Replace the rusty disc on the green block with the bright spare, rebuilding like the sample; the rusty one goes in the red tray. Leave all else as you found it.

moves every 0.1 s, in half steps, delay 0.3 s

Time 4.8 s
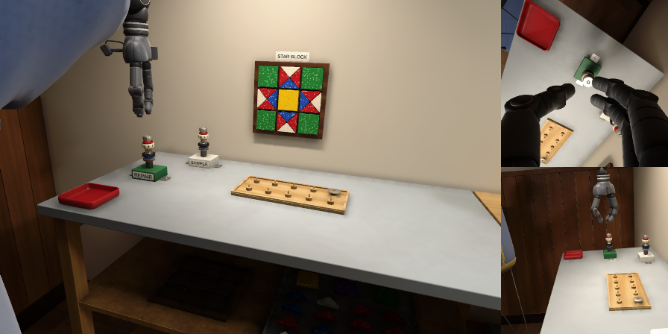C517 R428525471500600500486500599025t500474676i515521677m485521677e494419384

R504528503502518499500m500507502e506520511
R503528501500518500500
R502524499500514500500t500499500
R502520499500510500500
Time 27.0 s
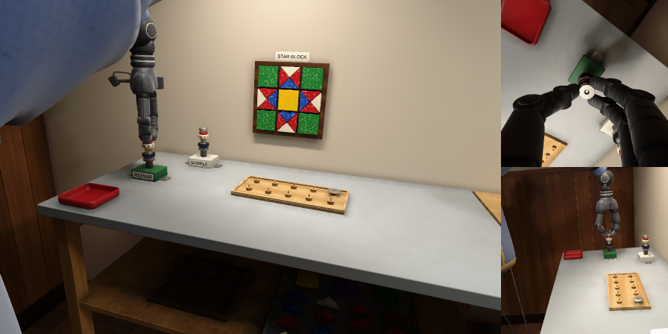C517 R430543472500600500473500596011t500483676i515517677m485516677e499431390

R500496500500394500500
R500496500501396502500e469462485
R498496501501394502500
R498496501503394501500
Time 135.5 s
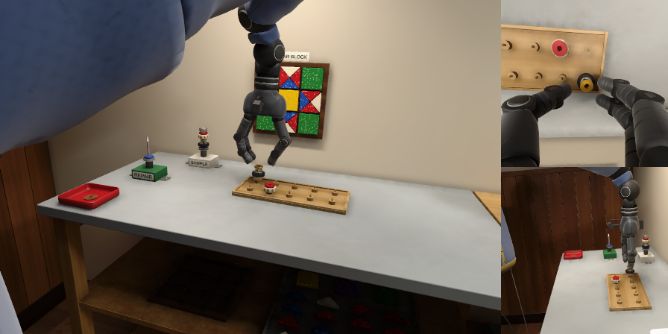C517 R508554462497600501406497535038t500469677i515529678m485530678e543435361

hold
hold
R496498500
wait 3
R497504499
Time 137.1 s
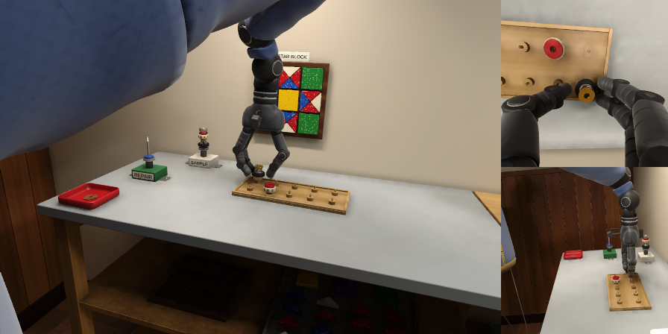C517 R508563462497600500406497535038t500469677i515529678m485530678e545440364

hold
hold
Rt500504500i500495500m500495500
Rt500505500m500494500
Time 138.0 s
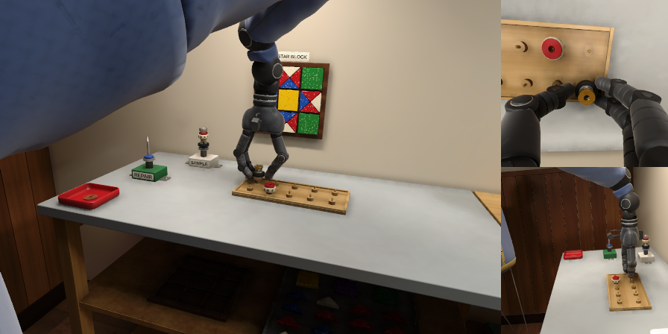C517 R508564462497600501406497535029t500473677i515525678m485525679e545440364

Rt500508497i500495498m500493498
Rt500509497m500493498
R497494499
R497490499t500508498
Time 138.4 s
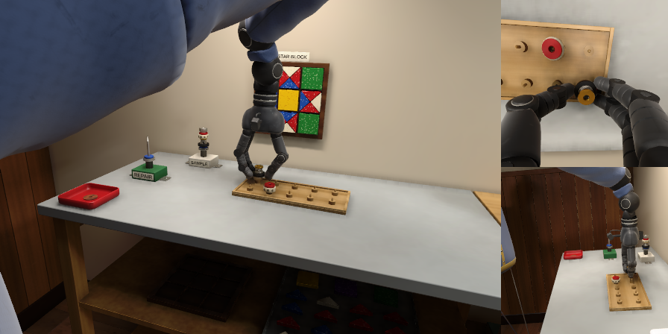C517 R508564462497600501406497535027t500474677i515524678m485524678e545440364

R498486501
R498482501i500494498
R496472500
R493460499
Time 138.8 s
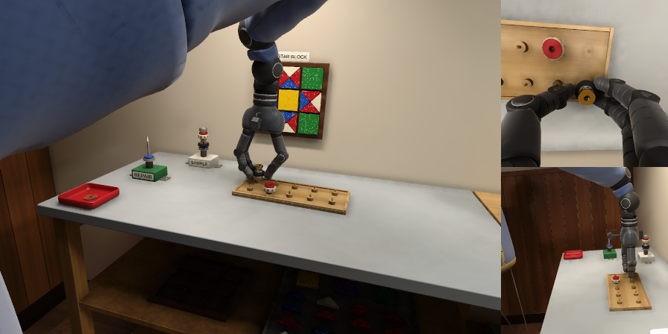C517 R508563462497600501406497535026t500475676i515523678m485523678e545440364

R480446501
R466434505e475466500
R443428508e464460508
R422430510e457464517
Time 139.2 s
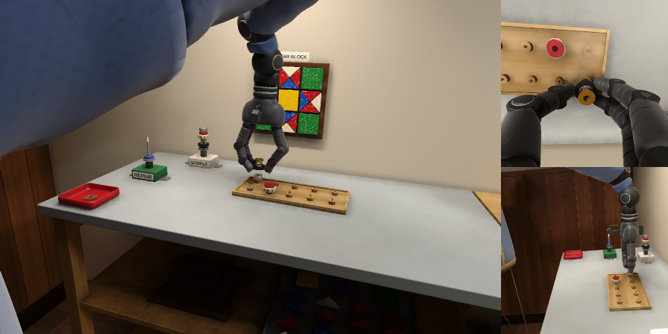C517 R507558463497600501406497535026t500475676i515523678m485523678e544437363

R406436514e451470524
R401446515e450478529
R397454515e447482533
R394460514e446484534
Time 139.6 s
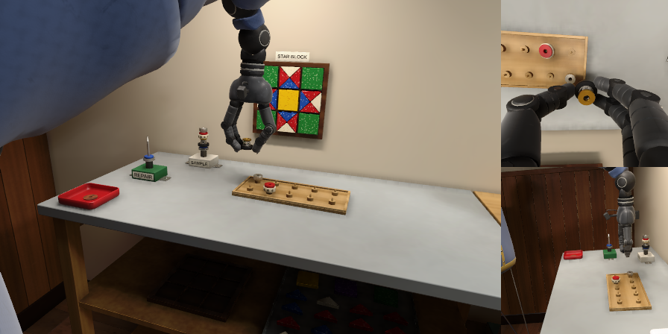C517 R497544464497600501406497535026t500475676i515523678m485523678e537429363

R392468515e443490537
R389472517e441492538
R388480515
R388484515
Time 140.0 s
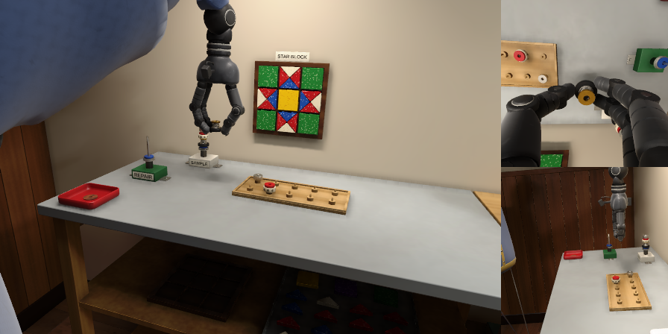C517 R475534467498600501406497535026t500475676i515523678m485523678e526424369

R392494515
R395502516e438510540
R411514512e447514537
R430522508e462518532
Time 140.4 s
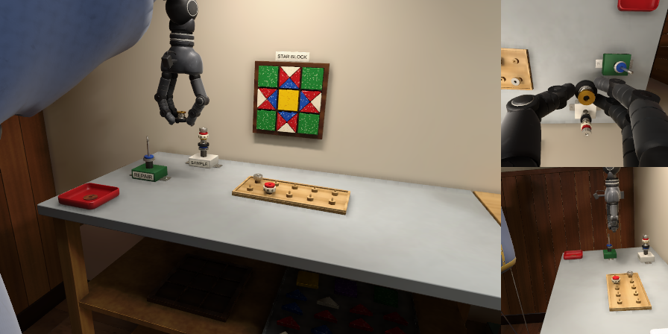C517 R452530470498600501406498535026t500475676i515523678m485523678e512422377

R455530506
R476532502
R492524498
R498516496
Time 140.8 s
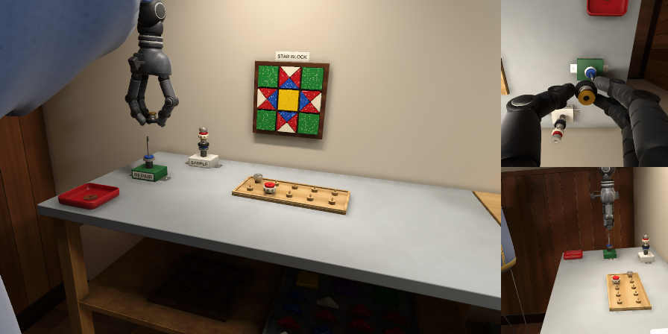C517 R433532473498600500406498535026t500475676i515523678m485523678e500424385

R499506498
hold
hold
hold
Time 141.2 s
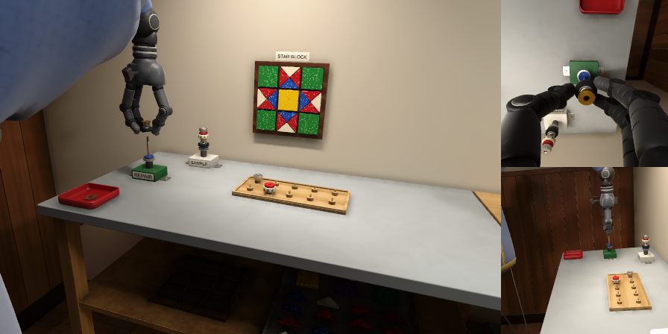C517 R430538473497600501406497535026t500475676i515523678m485523678e499428388

hold
hold
R499498498
R501498497
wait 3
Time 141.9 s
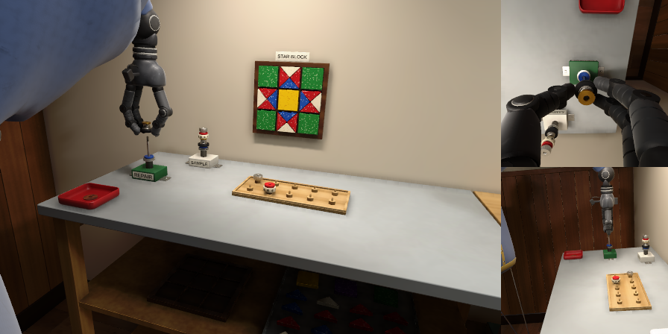C517 R430538473497600501406497535026t500475676i515523678m485523678e500428388

R497506499
R497514499
R497516499
R499514498
R499512498
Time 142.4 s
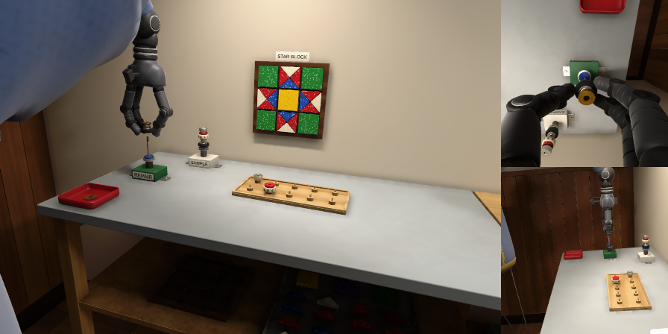C517 R430539473497600501406497535026t500475676i515523678m485523678e500428388

R499512498
R499512498
R499512498
R497512499
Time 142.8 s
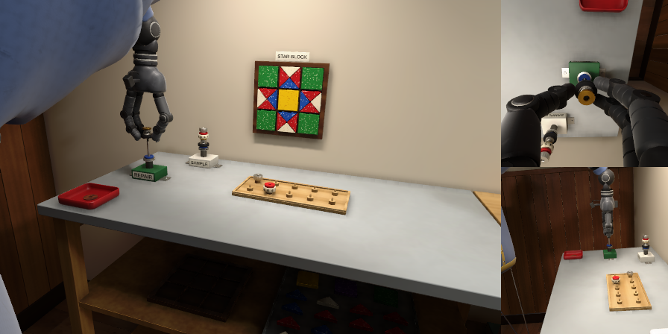C517 R430543473497600501406497535026t500475676i515523678m485523678e501430389

R497512499i500495499
R499512498
R499514498
R499524498e503514505
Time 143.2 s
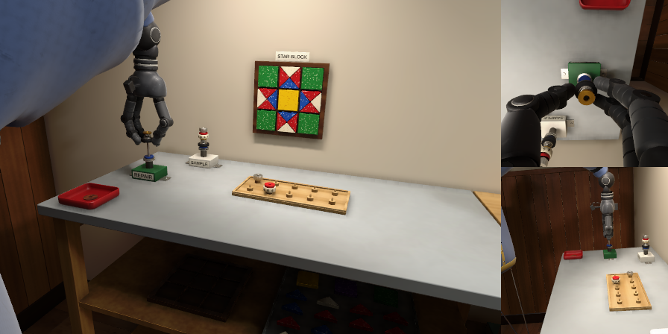C517 R430546473497600501406497535026t500475676i515523678m485523678e501432390

R499532498
R497530499
R497522499
R499514498
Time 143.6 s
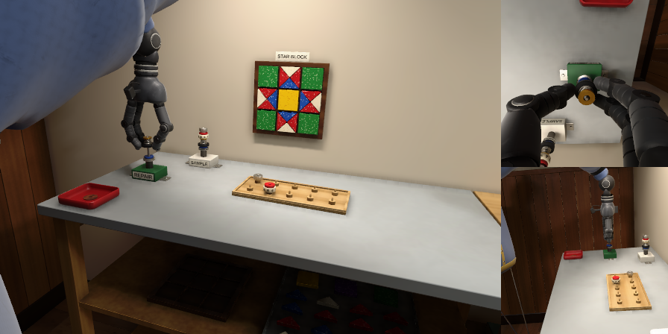C517 R430550473497600501406497535026t500475676i515523678m485523678e501434391

R499508498502500499500
hold
hold
hold
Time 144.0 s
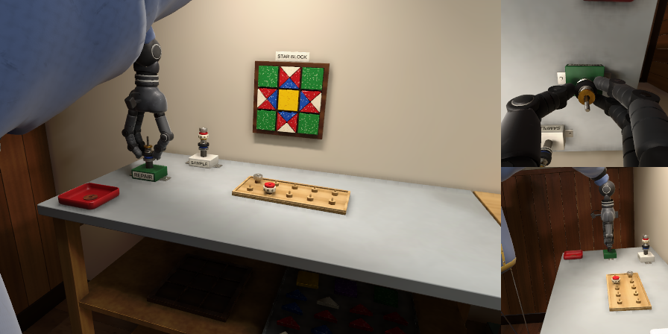C517 R430555473497600501406497535026t500475676i515523678m485523678e502438392

Rt500506498i500496499m500495498
Rt500502500i500499500m500498500
Rt500499500i500501500m500501500
Rt500498500i500502500m500502500
Rt500497500i500503500m500503500
Rt500496500i500504500m500504500
Ri500504500m500504500
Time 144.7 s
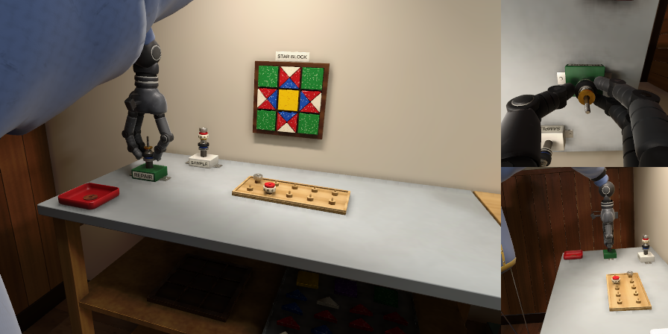C517 R430556473498600501406497535029t500473677i515524678m485525678e502438392

hold
hold
hold
hold
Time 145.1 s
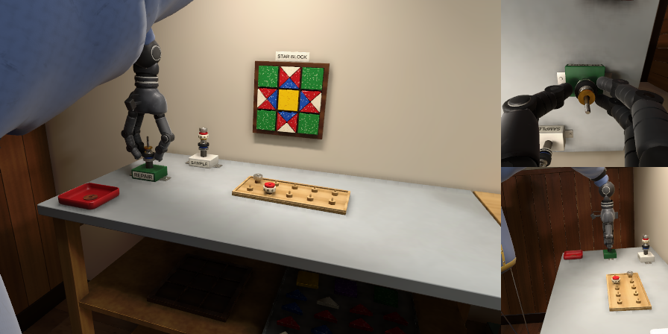C517 R430556473498600501406497535037t500469677i515529678m485529678e502438392

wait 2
R499496498
R499492498
R499488498
R497482499
R497472499
R500462500
R500446500
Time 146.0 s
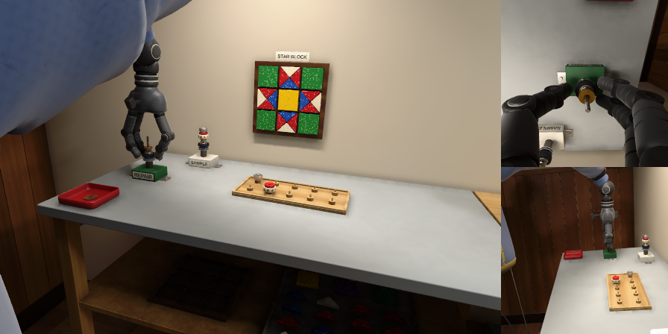C517 R430555473498600501406497535038t500469677i515529678m485530678e502437392

R499436498e491464484
R499436498e489464483
R502442499e493470483
R515456494e507480483
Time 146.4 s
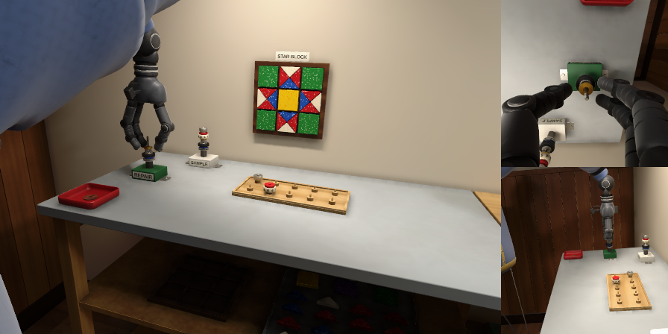C517 R430547473497600501406497535038t500469677i515529678m485530678e501433390

R530464488e521482480
R553474481e539486472
R572482473e555488463
R588488466e567492455
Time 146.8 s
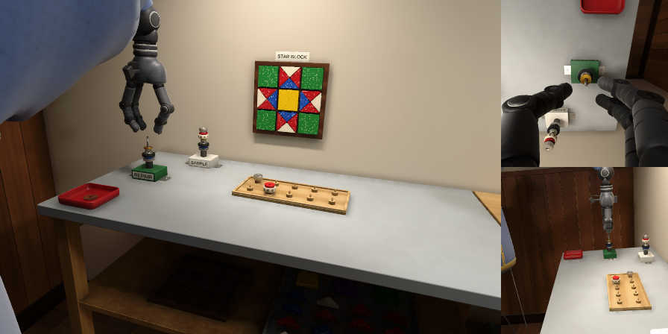C517 R432536472498600502406497535038t500469677i515529678m485530678e501426386

R598494463e572496452
R604502462e575502450
R603508463e571504450
R601512464e567506451
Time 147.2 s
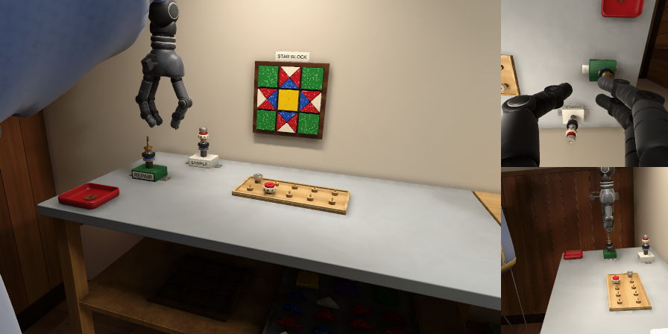C517 R446532467497600502406497535038t500469677i515529678m485530678e512423378

R598514463e565508452
R596518464e561512453
R599524465e559514453
R596528467e557518454
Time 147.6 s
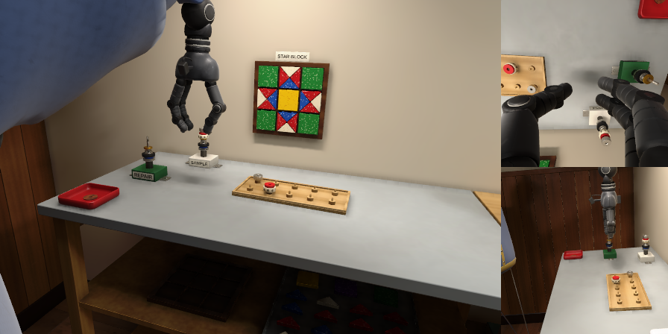C517 R469533460497600502406497535038t500469677i515529678m485530678e528423367

R595532465e556520456
R593540466e553526460
R589546468e550530462
R573552472e544534472
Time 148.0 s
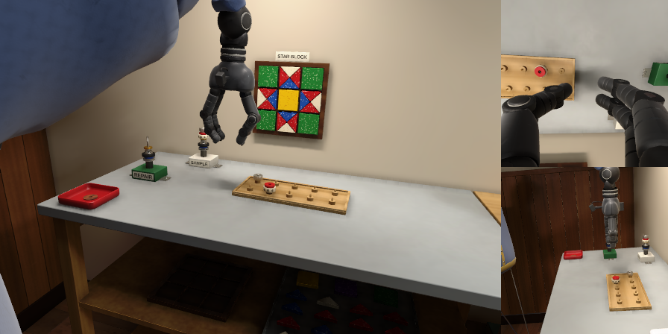C517 R490538453497600502406497535038t500469677i515529678m485530678e541425356

R558552478e535534481
R535550486e524530494
R517544493
R505530497
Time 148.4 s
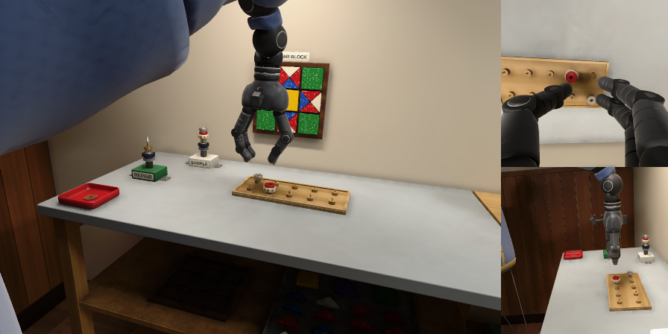C517 R509548446497600501406497535038t500469677i515529678m485530678e552431348

R499520498
R497508499
hold
hold
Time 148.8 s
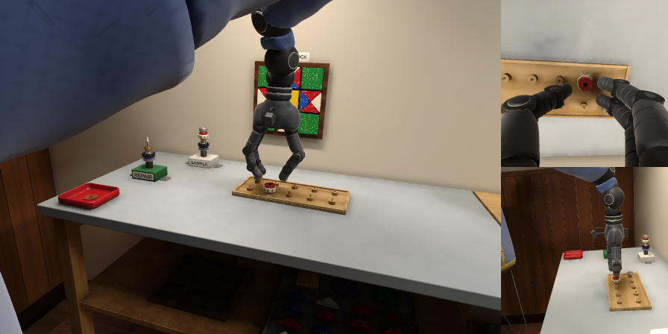C517 R515558444497600501406497535038t500469677i515529678m485530678e556436347

hold
hold
R496498502
hold
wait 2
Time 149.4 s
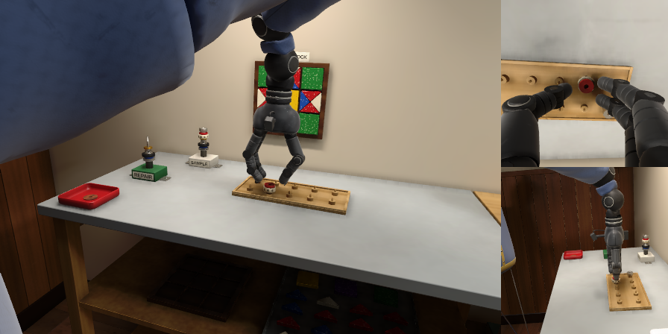C517 R515559444498600501406497535038t500469677i515529678m485530678e556437347

R497504499t500501500i500499500m500498500
R496514500
R496524500
R497526499
R497520499
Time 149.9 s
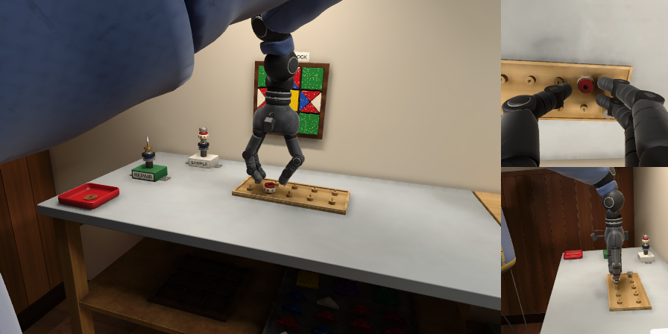C517 R515561444498600501406497535037t500470677i515529678m485529678e556437348

R497512499
R497504499
hold
hold
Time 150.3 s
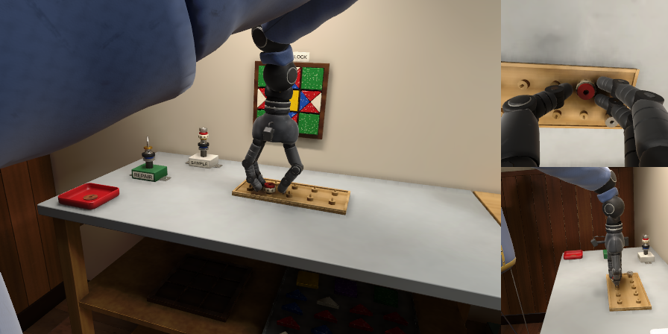C517 R514566444498600501406497535036t500470677i515529678m485528678e557441349

Rt500505500i500495500m500495500
Rm500494500
Rt500505500i500495500m500494500
Rt500505500i500495500m500494500
Rt500502500i500495500m500494500
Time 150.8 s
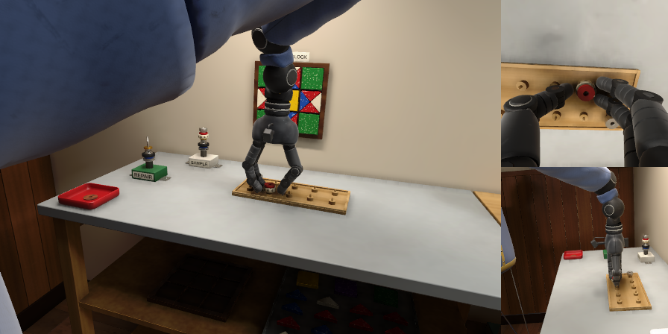C517 R514566444498600501406497535031t500473677i515526678m485525678e557441349

Rt500500499i500495500m500499500
Rt500504498i500499499m500497498
Rt500508498i500498499m500495498
Rt500509498i500496498m500494498
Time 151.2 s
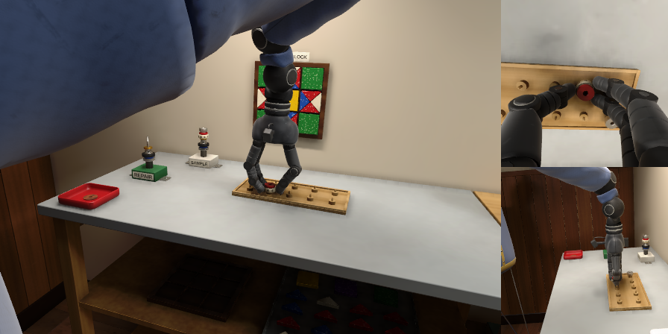C517 R514566444498600501406497535024t500475677i515521679m485521679e557441349

Rt500507498i500496498
hold
R497496499i500496499
R497492499
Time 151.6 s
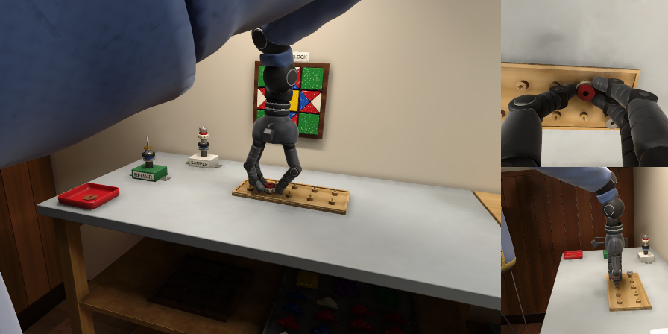C517 R514566444498600501406497535022t500477677i515521678m485521679e557441349

R498486501
R498482501e496490497
R497472499e494484497
R494460501e493482495
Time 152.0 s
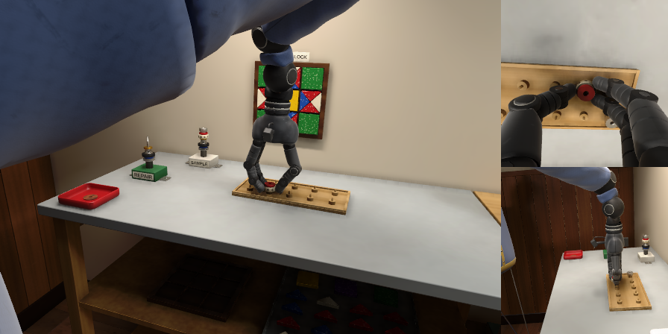C517 R514565444498600501406497535022t500477677i515521678m485521679e557441349

R482444505e487476498
R469432510e479468502
R449428519e467464515
R429428524498500501500e458466527
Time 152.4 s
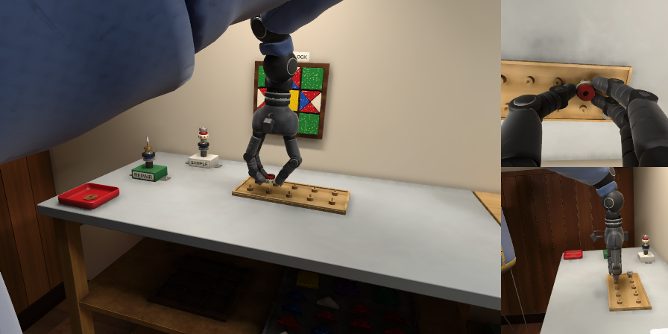C517 R514559444498600501406497535022t500477677i515521678m485521679e556437348

R414436530e450470538
R406444532e448474542
R402452532e445480545
R398456534e442484549
